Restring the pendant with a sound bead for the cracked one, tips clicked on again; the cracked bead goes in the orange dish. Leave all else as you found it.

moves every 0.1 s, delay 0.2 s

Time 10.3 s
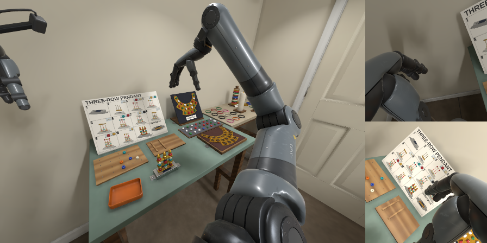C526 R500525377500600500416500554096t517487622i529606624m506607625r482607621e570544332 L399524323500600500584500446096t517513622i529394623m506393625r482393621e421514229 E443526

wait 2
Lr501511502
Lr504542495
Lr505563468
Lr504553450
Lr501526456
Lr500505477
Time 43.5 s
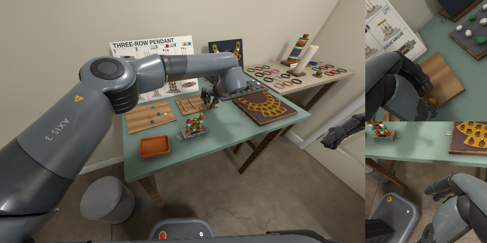C546 R606567288455564438472556578096t517487622i529606623m506607625r482607621e625552216 L532595371496599510535511407021t516472623i525435624m506434625r487460567e462533306 E498546

L486468465
L484468460e472478496
L483469459
L483472458
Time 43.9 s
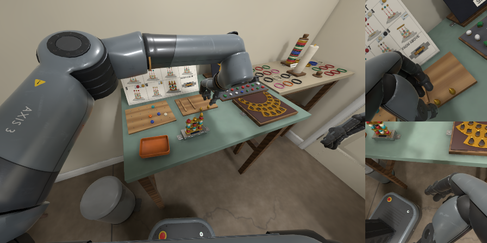C546 R606567288455564438472556578096t517487622i529606623m506607625r482607621e625552216 L527581357497599511535511407021t516472623i525435624m506434625r487460567e452523304 E498546

L483477457
L484488459
L486500464
L491513478
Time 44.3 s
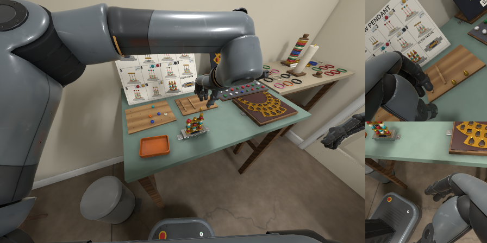C546 R606567288455564438472556578096t517487622i529606623m506607625r482607621e625552216 L520572340497599511535511407021t516472623i525435624m506434625r487460567e442516301 E498546

L497522492
L500522499
L500516500
L500508499
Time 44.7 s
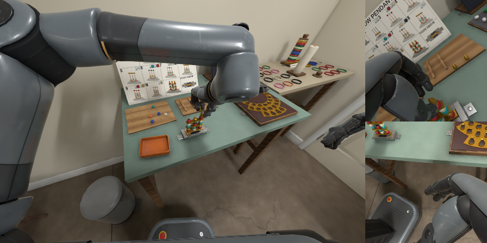C546 R606567288455564438472556578096t517487622i529606623m506607625r482607621e625552216 L518579334496599510535511407021t516472623i525435624m506434625r487460567e441517302 E498546

hold
hold
Lt501498500i500502500m500503500
Lt501495500i500504500m500505500
Lm500505500
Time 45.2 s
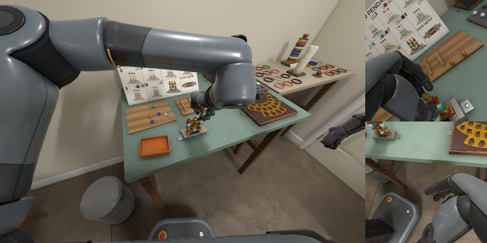C546 R606567288455564438472556578096t517487622i529606623m506607625r482607621e625552216 L518581334496599510535511407020t516472623i525435624m506435625r487460567e441518302 E498546

L499500500t500496500i500504500m500505500
Lt500496500i500504500m500505500
Li500504500m500505500
Lt500496500i500505500m500501500
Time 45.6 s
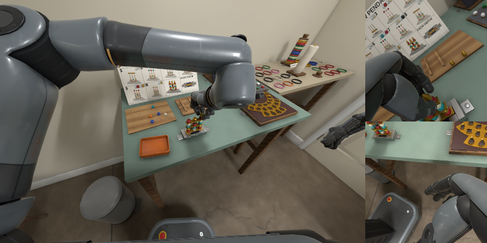C546 R606567288455564438472556578096t517487622i529606623m506607625r482607621e625552216 L518581334496599510535511407010t517466623i525440625m506441625r487460567e441518302 E498546

Lt500501500i500505500
Lt500498500i500501500m500503499
Lt500493497i500503498m500506497r500500498
Lt501488496i500504498m500508497r500500497
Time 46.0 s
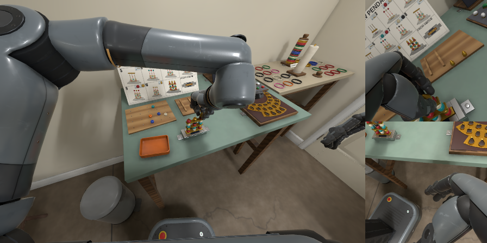C546 R606567288455564438472556578096t517487622i529606623m506607625r482607621e625552216 L518581334496599510535511407007t517466624i524443625m506442625r487460567e441518302 E498546

hold
Li500505498r500500497
Lt501491497r500500497
hold
Li500504499r500500497
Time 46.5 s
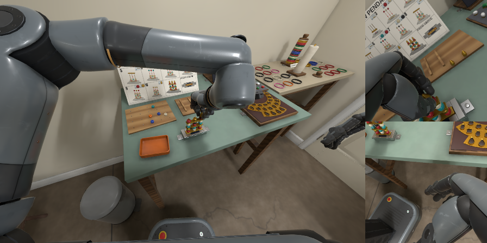C546 R606567288455564438472556578096t517487622i529606623m506607625r482607621e625552216 L518581334496599510535510407004t517463623i524443624m506444625r487460563e441518302 E498546

L500499500
L500498500
L500496500t500491497r500499498
L500495500
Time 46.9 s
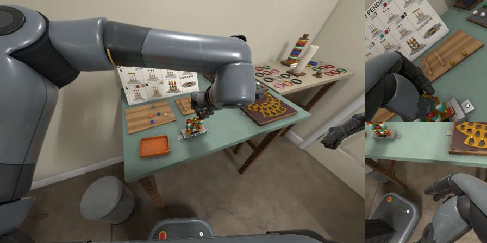C546 R606567288455564438472556578096t517487622i529606623m506607625r482607621e625552216 L518581334496599510535510407004t517463623i524443624m506444625r487460559e441518302 E498546

L500495500t500489497i500505498m500507497r500499498
Lt500491497i500504498m500506497r500499498
L500500500
Lr500499499
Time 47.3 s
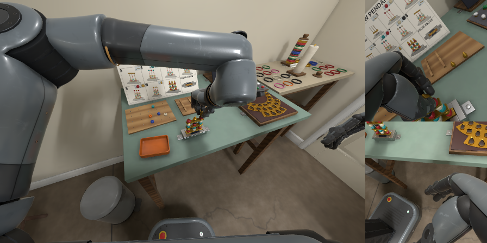C546 R606567288455564438472556578096t517487622i529606623m506607625r482607621e625552216 L518579334496599510535511407003t517463623i524444624m506444625r487458557e441518302 E498546

L500499500
L501491502
L504484506
L511488519
